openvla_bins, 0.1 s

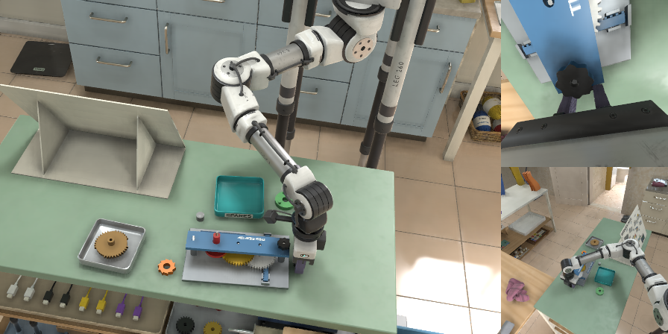R 116 224 1373, -6 69 72, 10 -71 69, 27. Base. Camera 2008, 6 -69 -72

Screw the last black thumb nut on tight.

128 128 128 128 128 128 0 128 128 128
